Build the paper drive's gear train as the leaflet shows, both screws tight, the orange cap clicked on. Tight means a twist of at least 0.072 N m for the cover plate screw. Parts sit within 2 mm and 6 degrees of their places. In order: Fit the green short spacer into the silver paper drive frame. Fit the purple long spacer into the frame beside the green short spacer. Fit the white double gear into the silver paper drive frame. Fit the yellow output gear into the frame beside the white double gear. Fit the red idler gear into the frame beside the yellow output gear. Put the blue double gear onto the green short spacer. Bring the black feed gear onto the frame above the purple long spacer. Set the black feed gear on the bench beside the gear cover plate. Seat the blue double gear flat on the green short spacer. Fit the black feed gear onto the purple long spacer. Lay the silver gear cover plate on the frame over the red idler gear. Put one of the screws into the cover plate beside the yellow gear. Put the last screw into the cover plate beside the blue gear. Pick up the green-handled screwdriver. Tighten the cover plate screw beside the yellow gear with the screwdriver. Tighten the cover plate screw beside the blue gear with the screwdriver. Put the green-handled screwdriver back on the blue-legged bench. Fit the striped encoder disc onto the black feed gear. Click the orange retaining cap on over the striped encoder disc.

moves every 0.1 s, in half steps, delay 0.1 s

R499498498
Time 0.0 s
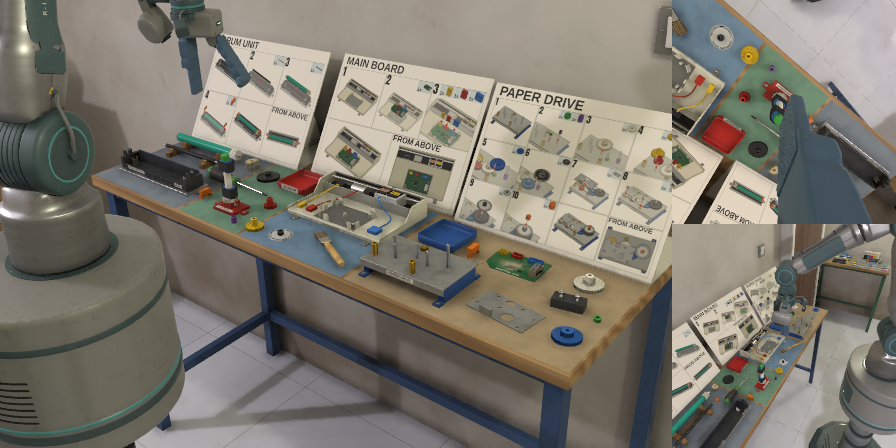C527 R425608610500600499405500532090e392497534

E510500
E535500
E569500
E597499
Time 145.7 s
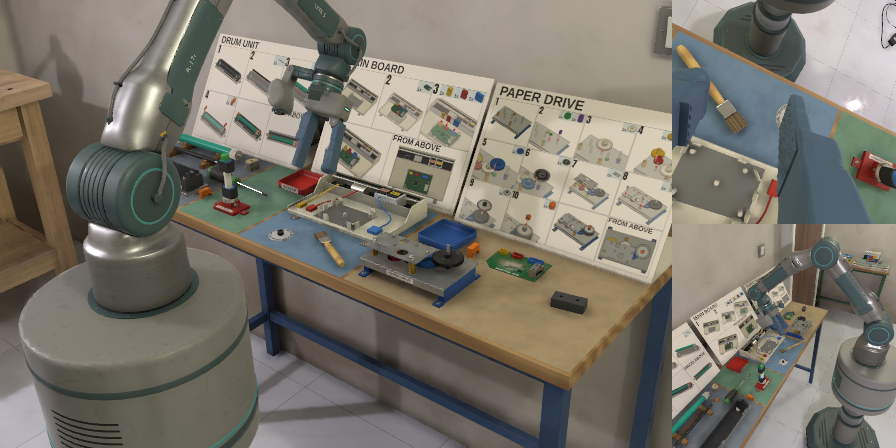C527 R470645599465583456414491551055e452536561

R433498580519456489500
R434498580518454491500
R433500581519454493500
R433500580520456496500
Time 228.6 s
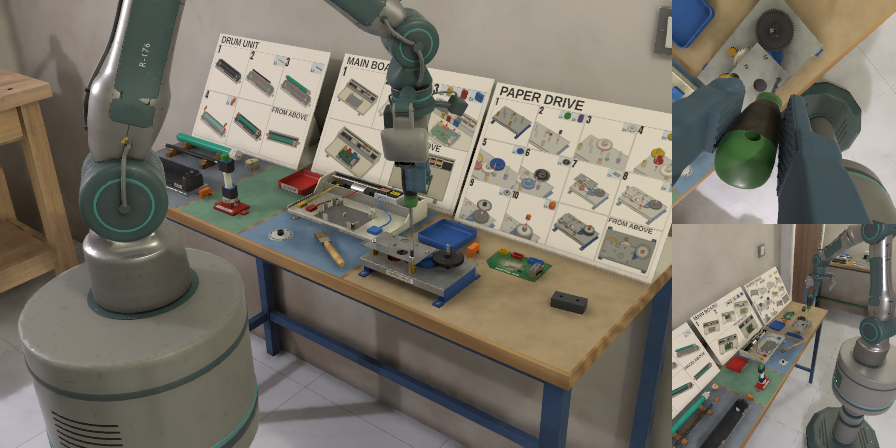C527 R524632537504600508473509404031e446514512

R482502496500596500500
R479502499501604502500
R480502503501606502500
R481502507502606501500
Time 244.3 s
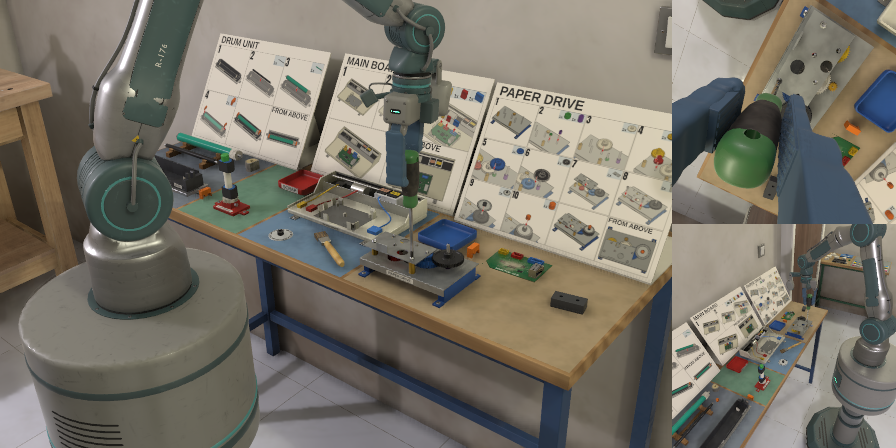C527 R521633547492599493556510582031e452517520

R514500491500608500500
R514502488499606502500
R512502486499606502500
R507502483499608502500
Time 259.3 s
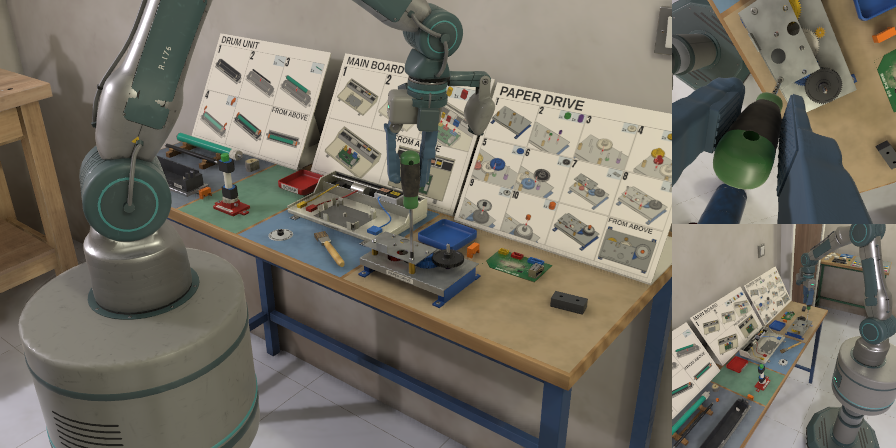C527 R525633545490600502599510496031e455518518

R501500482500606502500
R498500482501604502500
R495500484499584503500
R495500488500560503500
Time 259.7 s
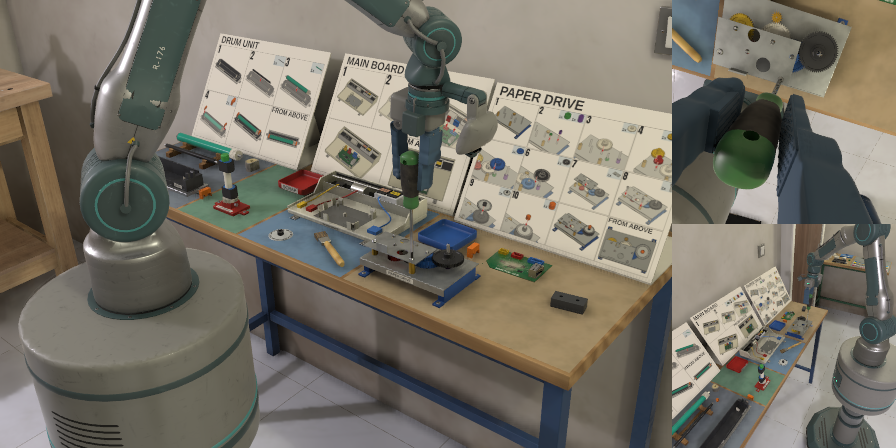C527 R526633541495599509568510427031e454517515

R495500493500532503500
hold
R496500500499502502500
hold
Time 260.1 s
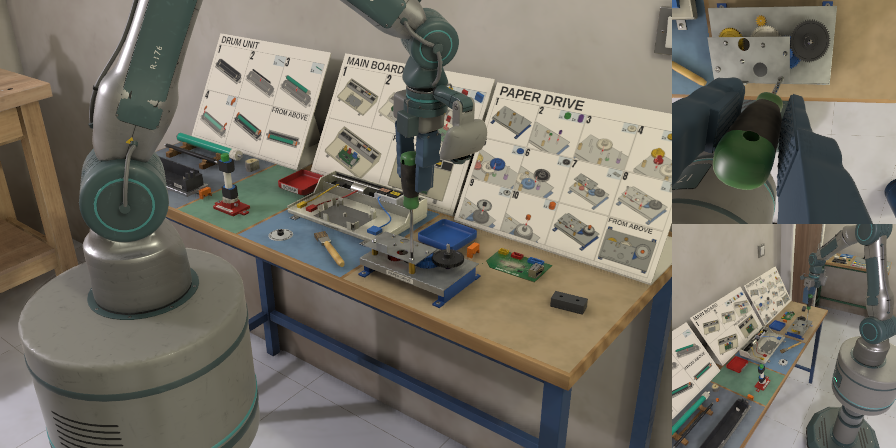C527 R526633540496599509551510415031e452516514

hold
R497496498
R497492498
R496488500
R496488500500496500500
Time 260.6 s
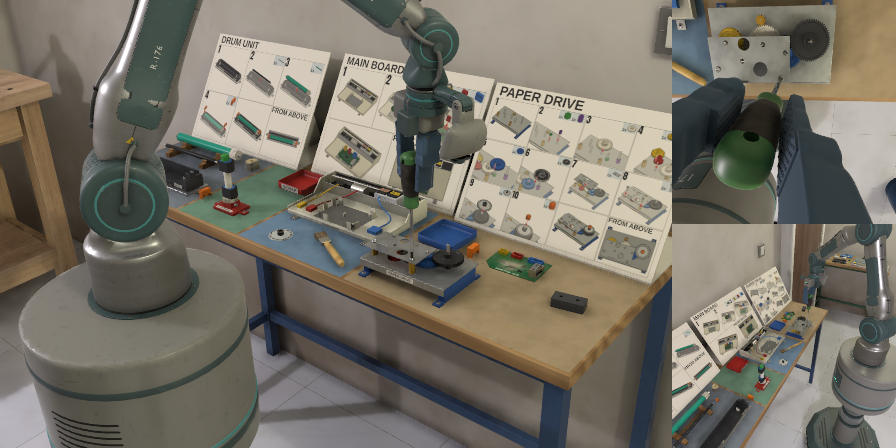C527 R526633540495599509551510415031e452516514

R498492503500476500500
R500494507500452500500
R499496512500426500500
R495498514500406500500
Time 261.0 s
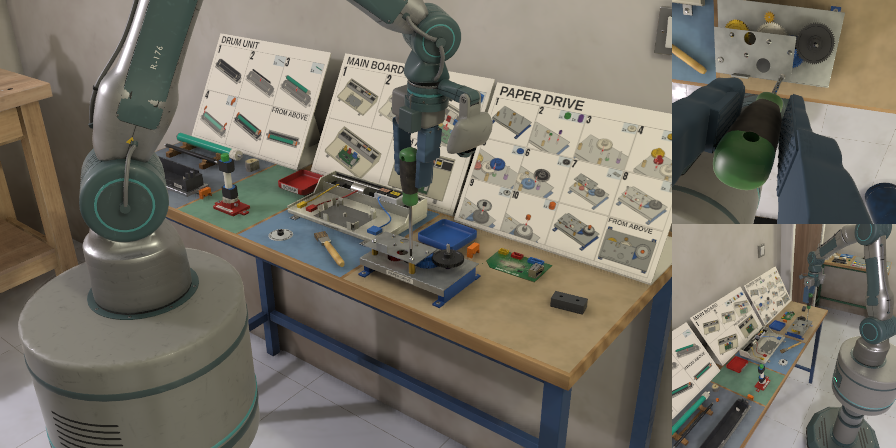C527 R526632541494599508561510422031e453517515

R491498515500396500500
R490498515502394499500
R487496512502394499500
R483496512500394500500
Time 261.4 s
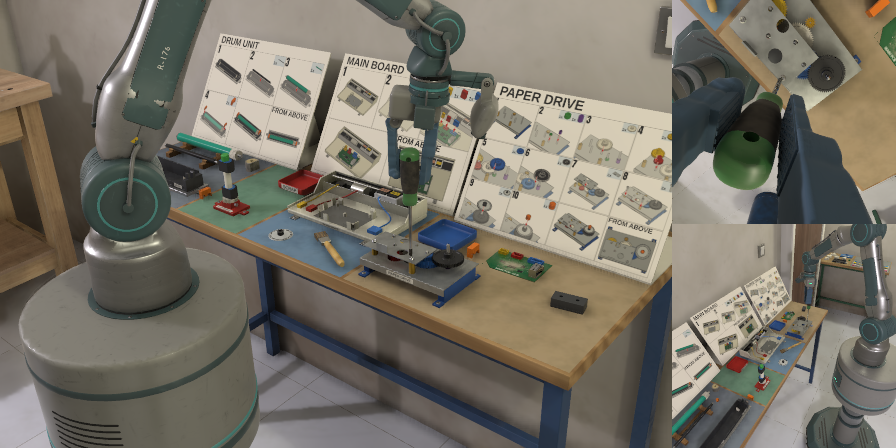C527 R525632545490599502599510491031e455518518

R481496508498394500500
R480498504500394500500
R479498500500396500500
R480496498500396500500
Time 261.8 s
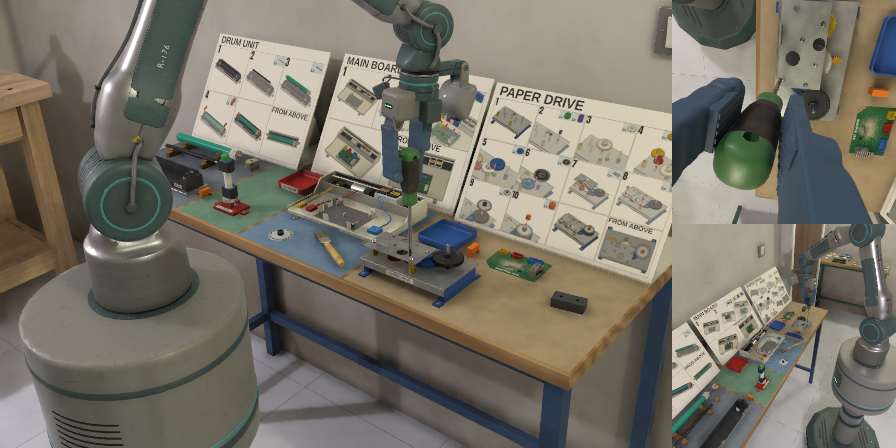C527 R522632547491599494575511566031e453517520

R480496493500394500500
R482496491500394500500
R484496487500394500500
R487496485500394500500
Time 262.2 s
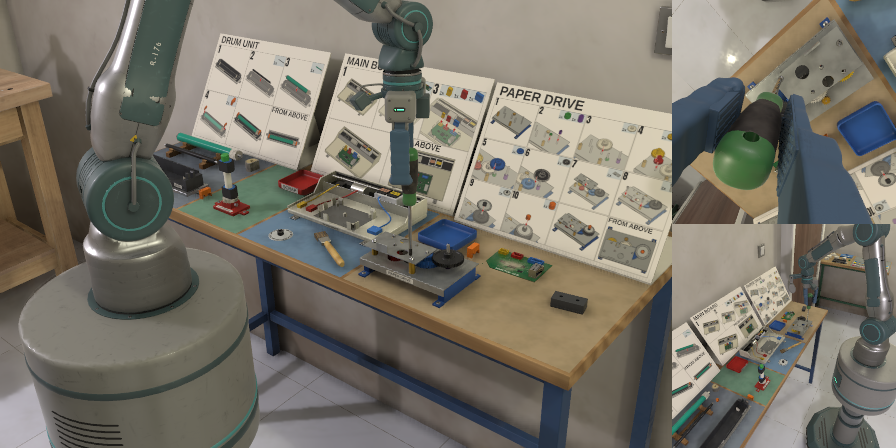C527 R518632546498599490505510599031e447515519

R489498480498394500500
R492496480498394499500
R497496482498394499500
R501496482499394499500
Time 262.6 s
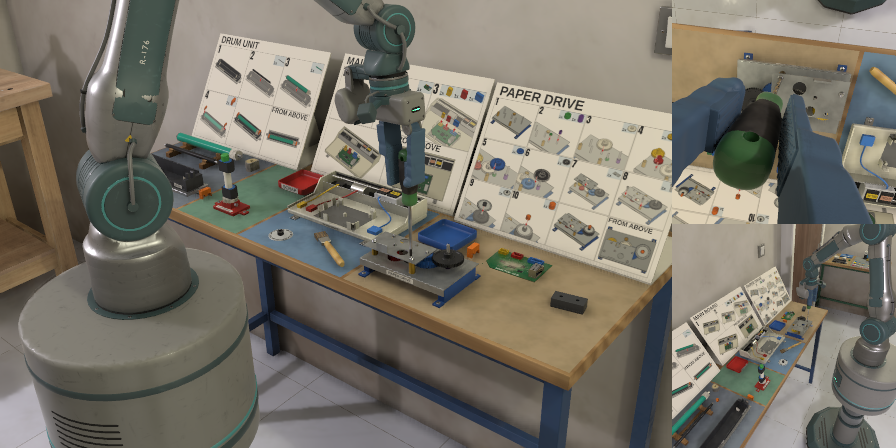C527 R516632542506599492432510572031e441513516

R503498481499394498500
R507496482500394500500
R509496486498394500500
R512498490498396498500
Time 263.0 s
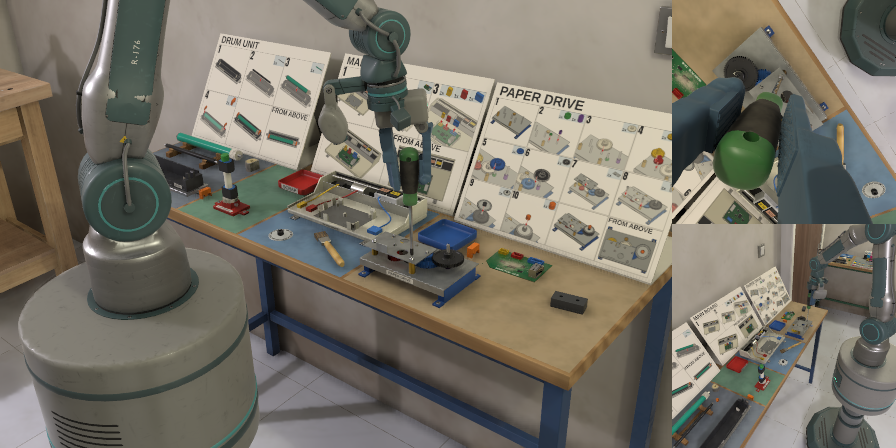C527 R518632539510599499401510501031e439512513

R510498492498414498500
R507496494498440499500
R502498497500468500500
hold
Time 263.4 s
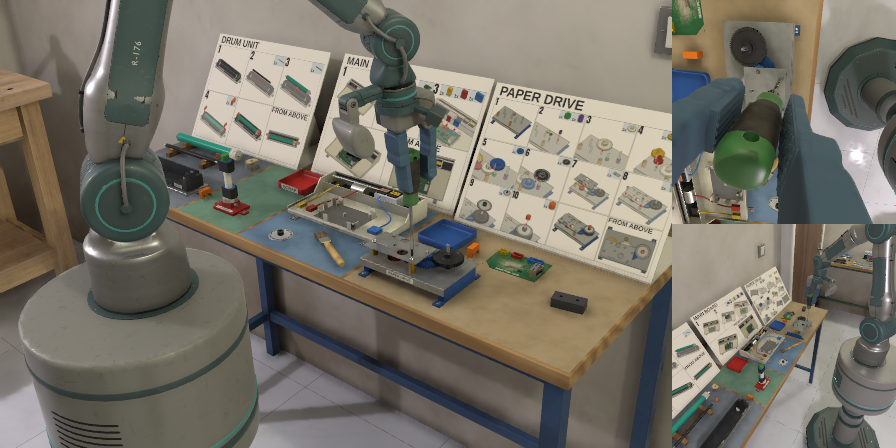C527 R520632537509599505420510441031e441512512

hold
hold
R498500499500498500500
R498504499
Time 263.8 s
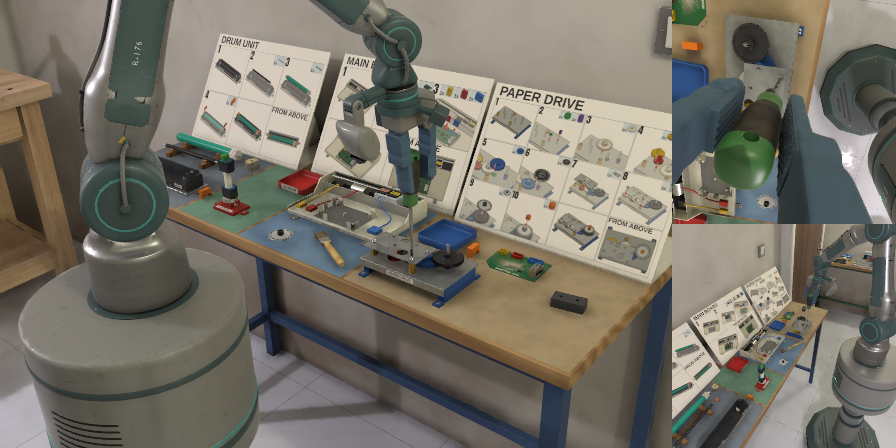C527 R520632537508599506422510438031e441512512

R497506497503500500500
R496504499503504500500
R493500499500522500500
R490500503500546500500
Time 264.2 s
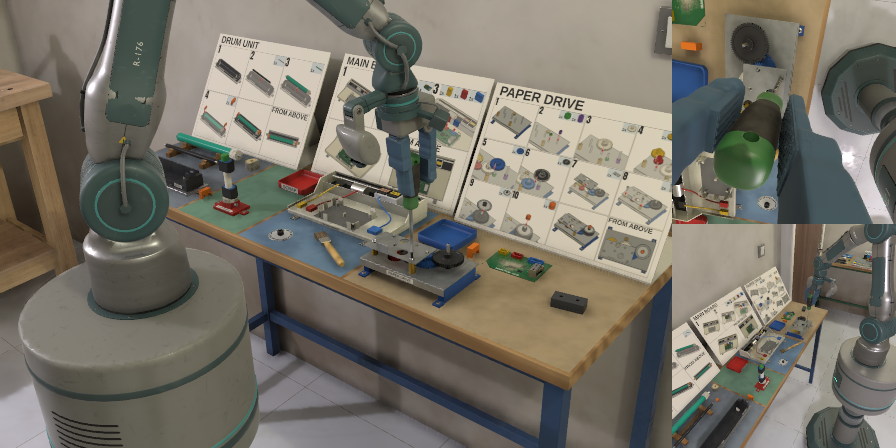C527 R520633537509599506421511440031e442512512

R484500506502574501500
R483500509502596501500
R485500512502604501500
R486500514502606500500
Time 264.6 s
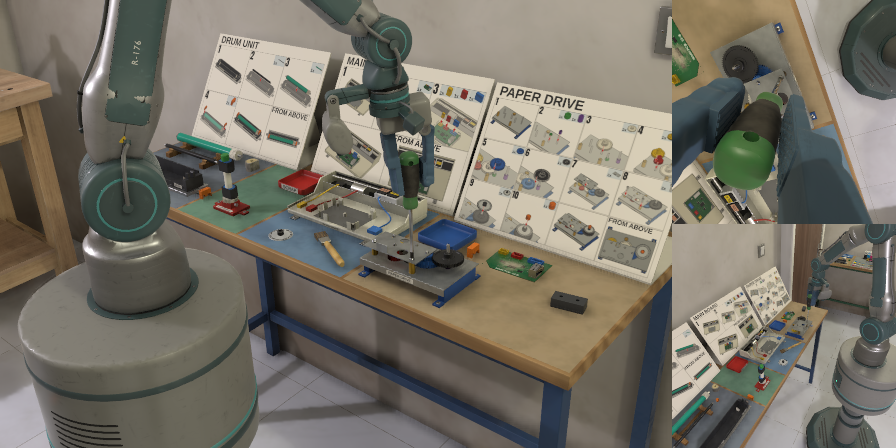C527 R518633538511599500401511495031e440512513

R489500517504608500500
R494500518504608501500
R498500519503606501500
R501500517503606500500
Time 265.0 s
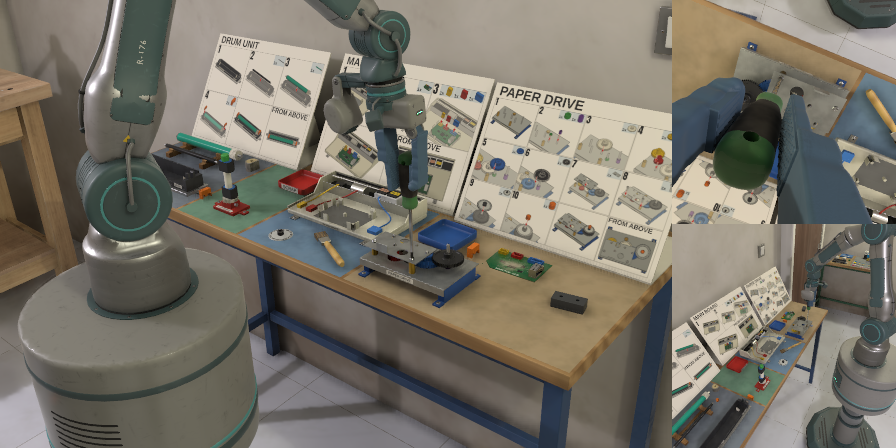C527 R516633542508599493422511561031e441513516

R504500514503606500500
R507500513503606499500
R511500512503608499500
R513500508502608498500
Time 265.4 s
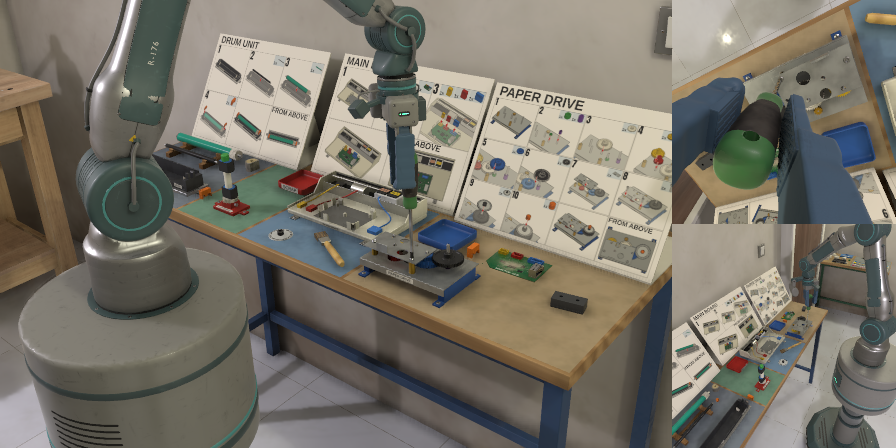C527 R518633545501599489489511599031e447515519

R514500503502606500500
R515500500502606499500
R514500497500608500500
R513500494500608500500
